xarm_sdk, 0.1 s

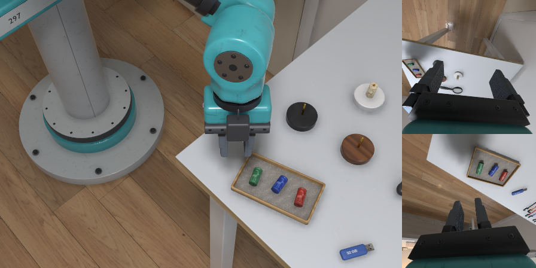R 801 -128 153, 14 -12 -98, 71 70 1, 26. L 618 229 259, 0 0 -100, 0 100 0, 94. Camera 1061 -448 860, -38 36 -86, 71 71 -2
right.set_servo_cartesian([801.5, -127.7, 153.3, 179.3, 10.8, 134.6])
right.set_gripper_position(233)
left.set_servo_cartesian([618.1, 229.4, 259.3, 180.0, 0.0, 180.0])
left.set_gripper_position(850)

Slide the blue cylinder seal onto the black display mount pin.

right.set_servo_cartesian([819.3, -105.8, 132.2, 177.8, 12.9, 125.8])
right.set_gripper_position(197)
left.set_servo_cartesian([618.2, 229.4, 259.2, 180.0, 0.0, 180.0])
